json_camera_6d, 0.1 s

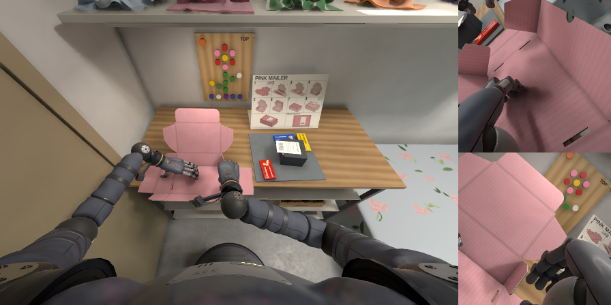R -24 86 629, -5 22 97, -11 -97 21, 20, tips 15 29 124, 21 64 125, 4 65 125, -12 65 122, -28 67 109. L -239 127 749, 2 60 80, -100 -2 4, 96, tips 15 37 105, 21 -130 107, 4 -131 108, -13 -131 104, -31 -125 83. Base. Head 0 53. Camera 1449, 0 -61 -79
{"right": {"position": [-0.024, 0.086, 0.629], "rotation": [-0.992, 0.100, -0.076, -0.114, -0.970, 0.213], "gripper": 0.020, "thumb": [0.015, 0.029, 0.124], "index": [0.021, 0.064, 0.125], "middle": [0.004, 0.065, 0.125], "ring": [-0.012, 0.065, 0.122], "little": [-0.028, 0.067, 0.109]}, "left": {"position": [-0.239, 0.127, 0.749], "rotation": [-0.035, 0.797, -0.603, -0.999, -0.016, 0.037], "gripper": 0.096, "thumb": [0.015, 0.037, 0.105], "index": [0.021, -0.130, 0.107], "middle": [0.004, -0.131, 0.108], "ring": [-0.013, -0.131, 0.104], "little": [-0.031, -0.125, 0.083]}, "base": [0.000, 0.000, 0.000], "head": [0.000, 0.919]}

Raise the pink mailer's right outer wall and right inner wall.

{"right": {"position": [0.013, 0.113, 0.613], "rotation": [-0.977, 0.169, -0.127, -0.192, -0.962, 0.196], "gripper": 0.021, "thumb": [0.015, 0.029, 0.124], "index": [0.020, 0.065, 0.126], "middle": [0.004, 0.065, 0.125], "ring": [-0.012, 0.066, 0.122], "little": [-0.028, 0.067, 0.109]}, "left": {"position": [-0.240, 0.132, 0.754], "rotation": [-0.028, 0.791, -0.611, -0.999, -0.032, 0.005], "gripper": 0.096, "thumb": [0.015, 0.038, 0.104], "index": [0.021, -0.130, 0.107], "middle": [0.002, -0.124, 0.113], "ring": [-0.013, -0.131, 0.104], "little": [-0.031, -0.125, 0.083]}, "base": [0.000, 0.000, 0.000], "head": [0.001, 0.919]}
